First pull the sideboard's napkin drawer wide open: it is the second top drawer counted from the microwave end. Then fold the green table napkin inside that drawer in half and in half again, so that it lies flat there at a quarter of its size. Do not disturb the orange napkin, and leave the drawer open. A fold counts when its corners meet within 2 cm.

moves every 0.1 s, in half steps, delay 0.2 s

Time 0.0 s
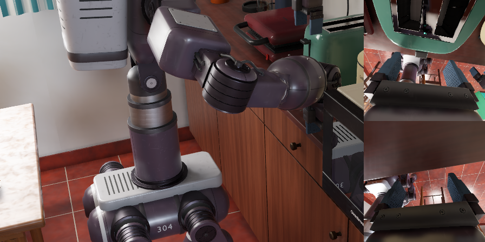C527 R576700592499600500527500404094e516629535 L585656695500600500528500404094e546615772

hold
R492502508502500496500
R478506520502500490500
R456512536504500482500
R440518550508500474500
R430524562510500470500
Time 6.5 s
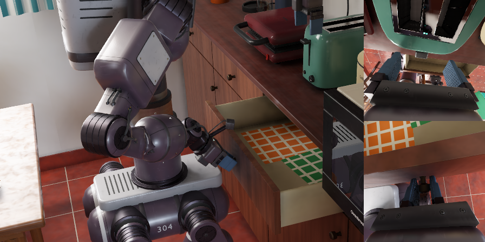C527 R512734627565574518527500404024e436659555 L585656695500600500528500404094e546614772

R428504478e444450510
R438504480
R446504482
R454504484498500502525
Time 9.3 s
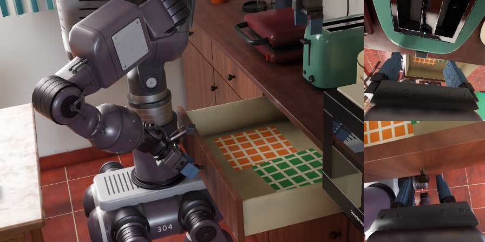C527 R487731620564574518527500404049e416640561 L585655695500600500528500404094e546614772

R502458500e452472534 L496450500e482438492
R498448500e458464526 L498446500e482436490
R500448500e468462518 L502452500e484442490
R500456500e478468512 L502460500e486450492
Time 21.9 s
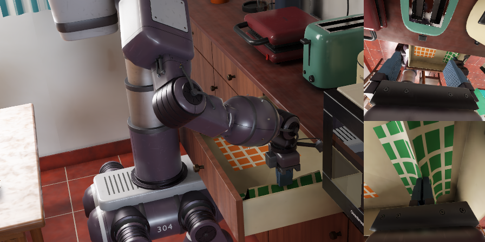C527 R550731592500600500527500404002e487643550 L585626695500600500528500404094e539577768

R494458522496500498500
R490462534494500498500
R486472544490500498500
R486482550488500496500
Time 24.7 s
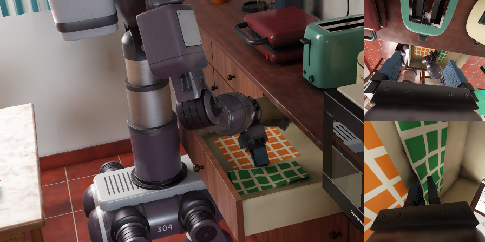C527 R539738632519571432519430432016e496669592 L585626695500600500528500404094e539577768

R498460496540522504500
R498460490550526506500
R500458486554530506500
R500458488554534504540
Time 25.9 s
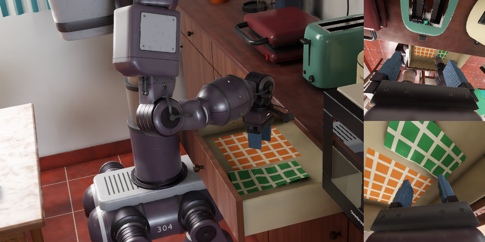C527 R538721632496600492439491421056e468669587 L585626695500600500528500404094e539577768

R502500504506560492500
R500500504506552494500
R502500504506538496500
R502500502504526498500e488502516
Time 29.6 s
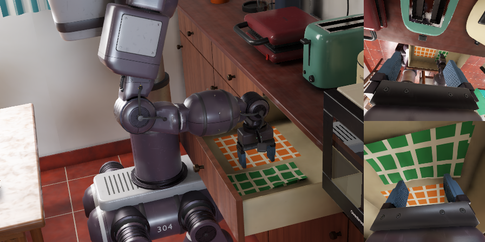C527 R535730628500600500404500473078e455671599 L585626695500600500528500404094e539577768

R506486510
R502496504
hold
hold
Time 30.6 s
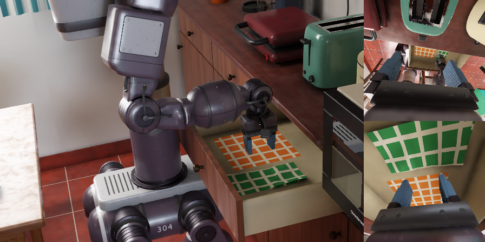C527 R538727630500600500404500473060e457671600 L585626695500600500528500404094e539577768

R504546480e508500494
R502538492e506500500
R502534498
R500534500
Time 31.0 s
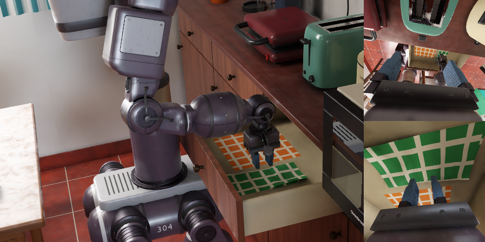C527 R539737626500600500403500474030e459671598 L585626695500600500528500404094e539577768

R500534500
R498530500
R500516500
hold
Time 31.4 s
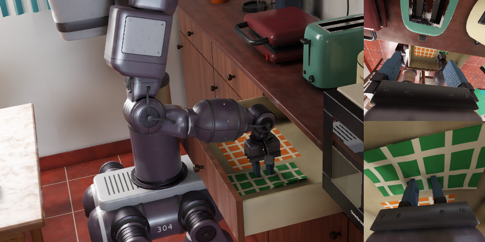C527 R539744626500600500403500474030e461672599 L585626695500600500528500404094e539577768

hold
hold
R500508498500500498492
R500508498500500498490
R500508496500500500490
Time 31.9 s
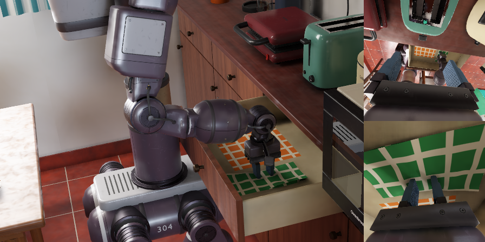C527 R539744626500600500403500474030e461672599 L585626695500600500528500404094e539577768

R500508496500500500490
R502508496500500500490
R500508494500500498490
R500508494500500498490
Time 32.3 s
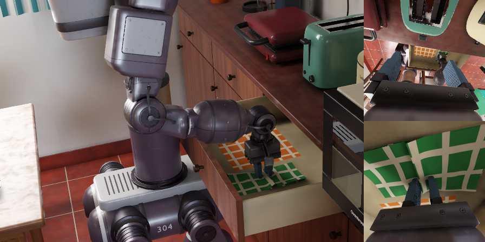C527 R539744625500600500404500474020e461672599 L585626695500600500528500404094e539577768

R500508494500500500493
R502508496500500500495
R502508496
hold
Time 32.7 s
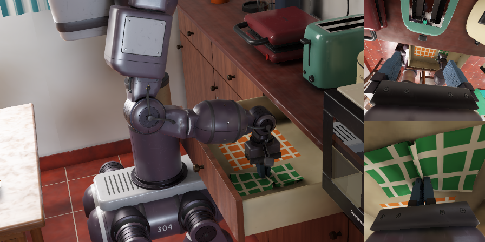C527 R539744625500600500404500474003e461672599 L585626695500600500528500404094e539577768

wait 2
R500508496
R500504496
R500498496
R500482496
R500462496
R498448498
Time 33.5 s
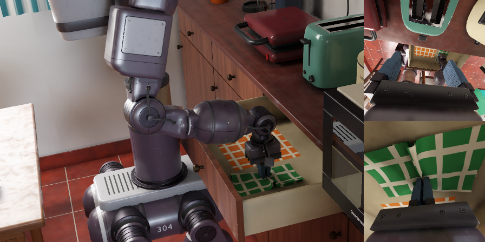C527 R539743624500600500404500474003e460671598 L585626695500600500528500404094e539577768

R498442498
R500438496e494496484
R500438496e496496482
R500438494500496500500
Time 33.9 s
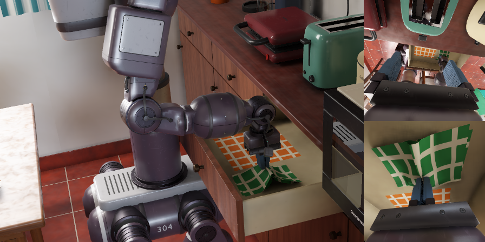C527 R539732624500600501403501474003e458670596 L585626695500600500528500404094e539577768

R500440490500490500500
R502446480500478500500
R504456470500464502500
R508474458498452502500
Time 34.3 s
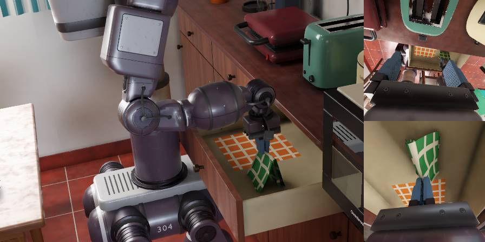C527 R539719622501600500405501469003e458669591 L585626695500600500528500404094e539577768

R514488452498442500500
R516498450500438500495
R518500448500438500500
R518502448500440500500
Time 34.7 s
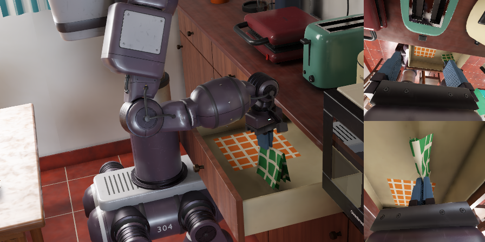C527 R541714613500600500423500436003e463663575 L585626695500600500528500404094e539577768

R518500448500440500500
R516500450500438500500
R516500450500438500500
R516502448500438500500
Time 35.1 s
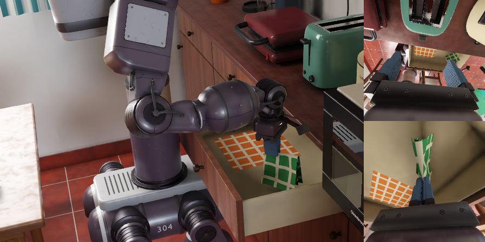C527 R545714602500600500459500409002e469654561 L585626695500600500528500404094e539577768

R518502448500440500500
R518506448500444500500
R516510450500452500500
R512512458500464500500
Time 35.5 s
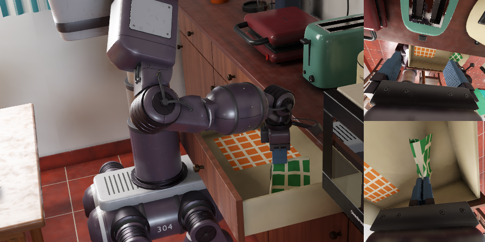C527 R548715591500600500503500400002e475645550 L585626695500600500528500404094e539577768

R510512468500476500500
R506506482500488500500
R502502494
hold
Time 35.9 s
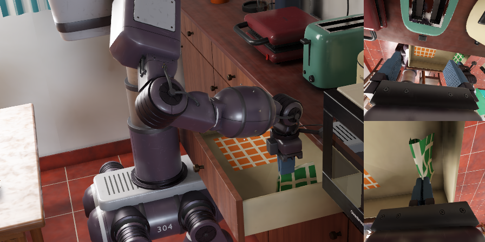C527 R551717582500600500526501404002e478640547 L585626695500600500528500404094e539577768

hold
hold
hold
hold
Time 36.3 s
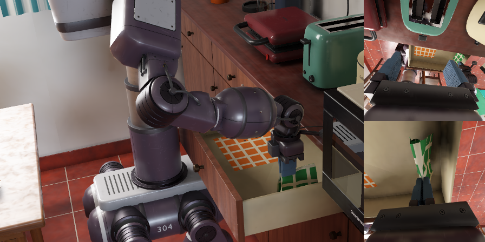C527 R551717582500600501527501404002e478640547 L585626695500600500528500404094e539577768

hold
hold
hold
hold
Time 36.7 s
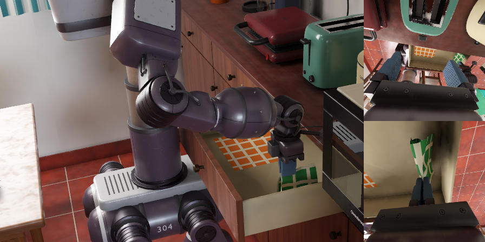C527 R551717582500600500527501404002e478640547 L585626695500600500528500404094e539577768

hold
R496506516
R490514534
R486514546
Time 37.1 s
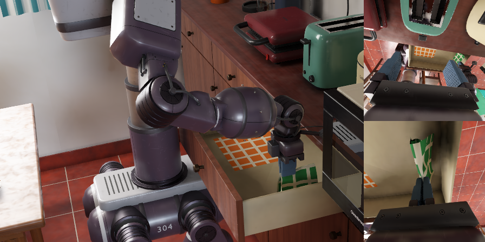C527 R551717582500600500527500404002e478641547 L585626695500600500528500404094e539577768

R484510550500498500500
R484508552
R482510554
R482510554
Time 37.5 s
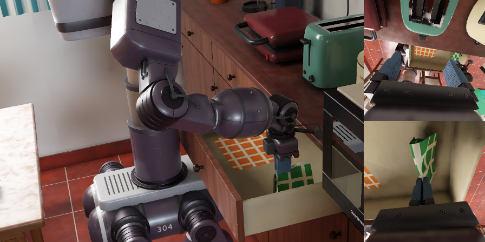C527 R548720592500600500527500404002e477645551 L585626695500600500528500404094e539577768

R482510554
R484508552
R484508552
R484512552496500498500
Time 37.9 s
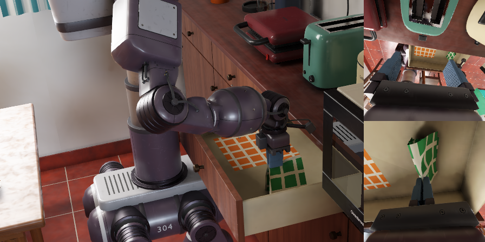C527 R544722604500600500527500404002e477650556 L585626695500600500528500404094e539577768

R484516550494500498500
R482520548488500498500
R484524544484500496500
R484528542478500494500
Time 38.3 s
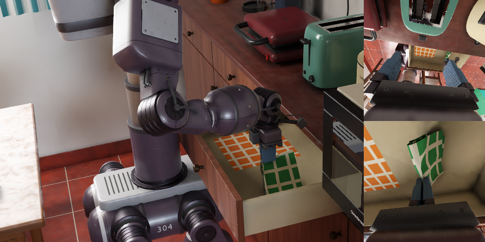C527 R541725614501600497527497404002e477656563 L585626695500600500528500404094e539577768

R484528538474500492500
R488528532468500490500
R490530524460500490500
R492530522454500488500
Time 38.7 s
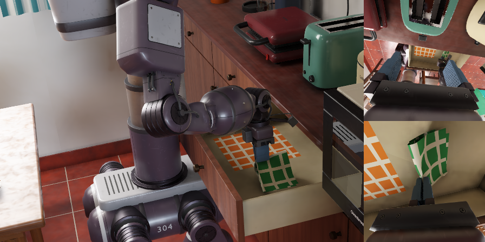C527 R537730623506598480527479406002e478663573 L585626695500600500528500404094e539577768

R494528520452500486500
R496526516456500486500
R496522512460500488500
R496518508468500492500
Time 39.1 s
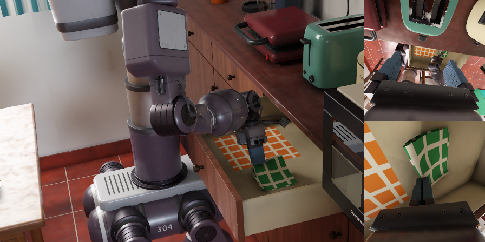C527 R536737628515585449523447418002e482669586 L585626695500600500528500404094e539577768

R498512506478500494514
R500506502488500496500
hold
hold
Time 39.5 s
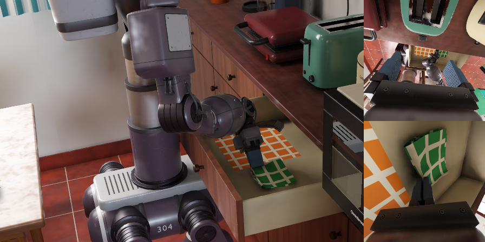C527 R535740629520571433519430431002e485671593 L585626695500600500528500404094e539577768

hold
hold
R500498502
R496488512
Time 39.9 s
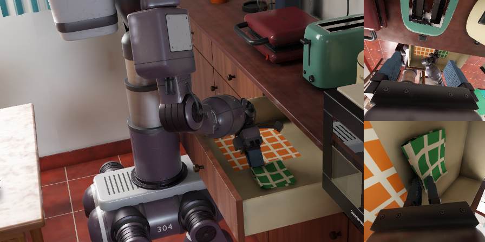C527 R535740629520571432519429432016e485671593 L585626695500600500528500404094e539577768

R496476522504502502500e504500502
R504474522514500506500
R518478512528500508500
R530484500540500510500
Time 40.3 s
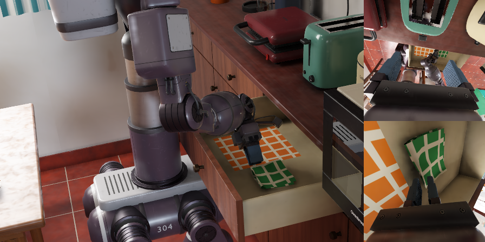C527 R535736633518574435520433429016e486671593 L585626695500600500528500404094e539577768

R540488494548500514500
R544490492552500514500
R542490492552500514500
R534502492546500512500
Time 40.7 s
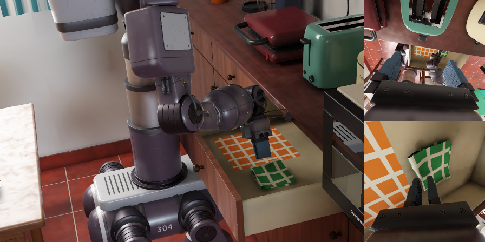C527 R543733632510592463525462411016e485668584 L585626695500600500528500404094e539577768

R526518492538500510500
R518532494528500508500
R512540496520500506500
R506542498516500504500
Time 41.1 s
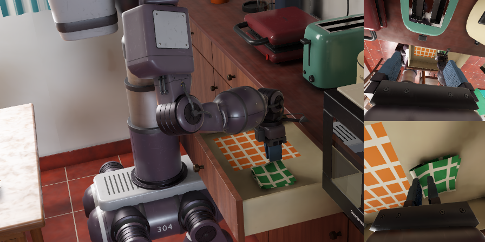C527 R549736631502600491527491404016e485666580 L585626695500600500528500404094e539577768

R504536496512500502500
R500520498
R500506500502500500500
hold
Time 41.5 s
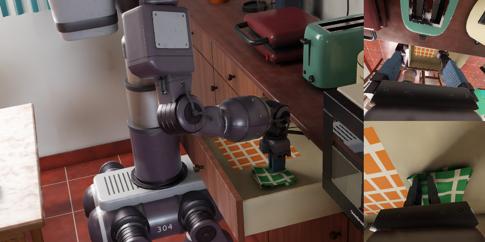C527 R550744630500600500527500404016e486666581 L585626695500600500528500404094e539577768

hold
hold
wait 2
R500484500
R498466498500500500540
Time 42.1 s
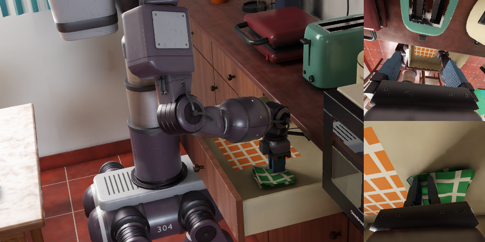C527 R550744630500600500527500404016e486666580 L585626695500600500528500404094e539577768

R494446492500500500540
R490432484500500500540
R482422472500500500540e484472450
R476416462500498500540e478466442
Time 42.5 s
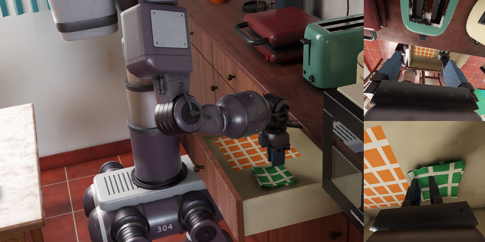C527 R549733629500600500527500404035e483664576 L585626695500600500528500404094e539577768

R474412458500500500540
R474412458500500502538
R476418462
R478428466
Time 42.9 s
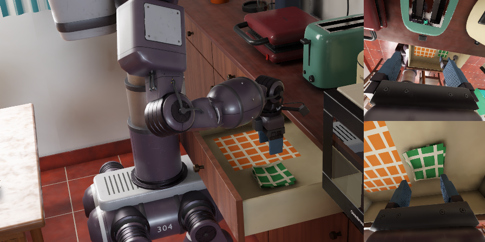C527 R543714620500600500527500404080e478657564 L585626695500600500528500404094e539577768

R482446474500500500500
R488462482
R496482490
R500494496
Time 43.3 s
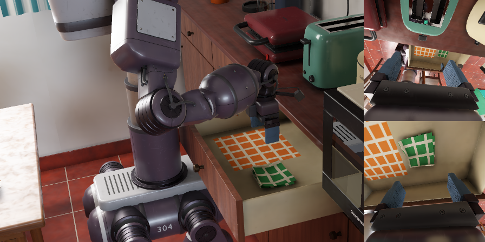C527 R540702614500600500527500404094e475651557 L585626695500600500528500404094e539577768

R500500500
hold
R500504500500500500460
R504518502500500500460
R508536506500500500460
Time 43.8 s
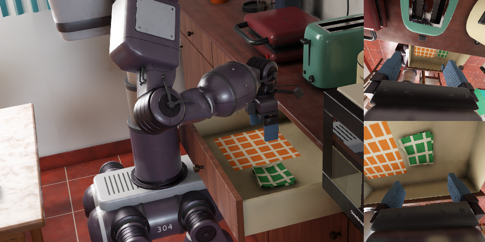C527 R539701614500600500527500404094e475651556 L585626695500600500528500404094e539577768

R512558510500500500460
R514574512500500500463
R516586512
R516588514
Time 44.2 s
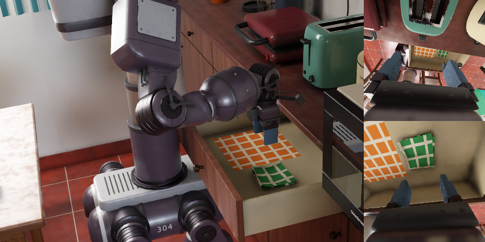C527 R541711616500600500527500404050e476654561 L585626695500600500528500404094e539577768

R516584514
R514578512
R510562506
R506548504
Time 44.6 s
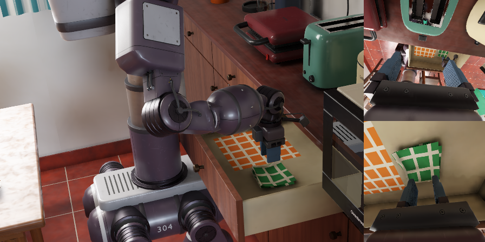C527 R545729618500600500527500404035e479660568 L585626695500600500528500404094e539577768

R504538502
R500534502
R500530500
R500526500
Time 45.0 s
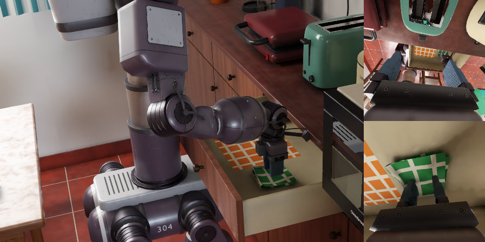C527 R546740619500600500527500404035e481662572 L585626695500600500528500404094e539577768

R500516506
R500506510
R500502510
R500502510
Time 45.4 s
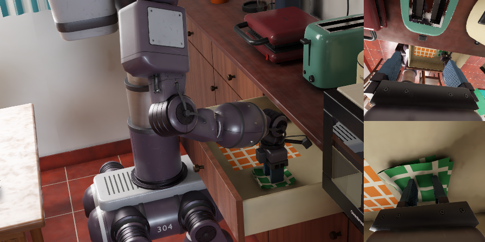C527 R546744620500600500528500404035e481663574 L585626695500600500528500404094e539577768

R498502510
R498502510
hold
hold
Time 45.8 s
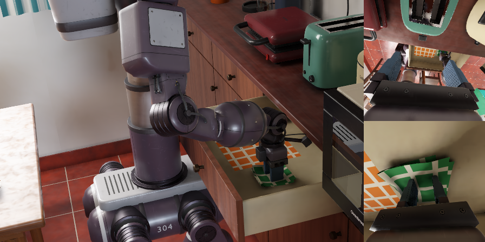C527 R546744622500600500528500404035e482664575 L585626695500600500528500404094e539577768

hold
R496502492
R494502482
R494502476
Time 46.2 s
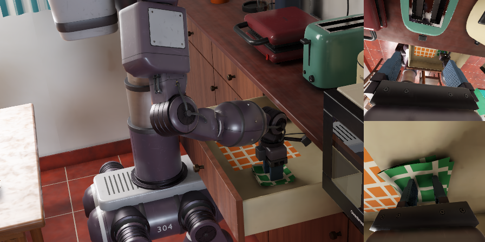C527 R546744622500600500528500404035e481664575 L585626695500600500528500404094e539577768

R494502474
R492502474
R492500478
R496488486
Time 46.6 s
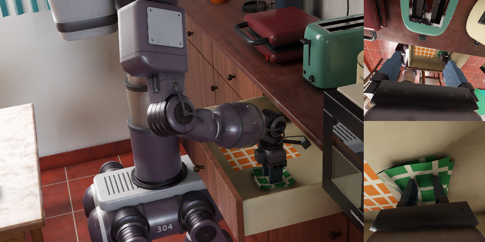C527 R545744617500600500528500404035e480662572 L585626695500600500528500404094e539577768

R502474494500500500539
R512472498
R518480500
R524490500502500500500
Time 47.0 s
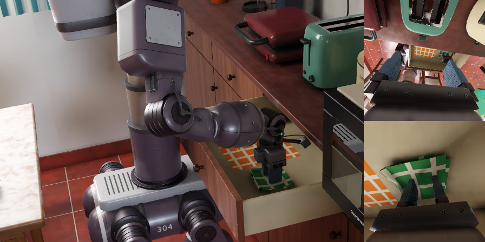C527 R545740616500600500528500404036e479660569 L585626695500600500528500404094e539577768

R526496500
R522504500
R516510500
R506518500
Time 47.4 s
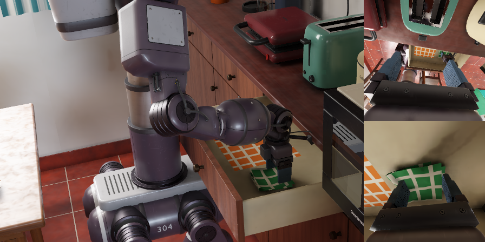C527 R550739616500600501527501404074e483661570 L585626695500600500528500404094e539577768

R500522500
R500522500
R500520500
R500512500
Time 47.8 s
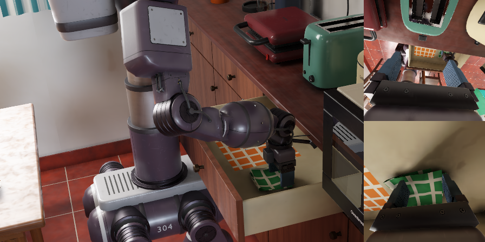C527 R551743616500600501528501404074e484662572 L585626695500600500528500404094e539577768

R500504500
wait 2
R500504498502500500493
R502504496502500500490
R502506494
